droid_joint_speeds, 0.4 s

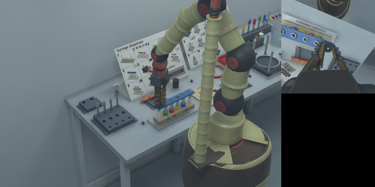R joints -12 -6 38 115 0 33 167, 413 79 140, -1 0 -100, -42 91 0, 24. Torso joints 271. Base. Camera -969 1108 1460, 67 -45 -59, -56 -83 -1

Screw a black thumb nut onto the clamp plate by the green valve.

[0.00, -0.01, 0.00, 0.01, 0.00, 0.00, 0.00, 0.72, 0.000, 0.000, 0.000, 0.000]
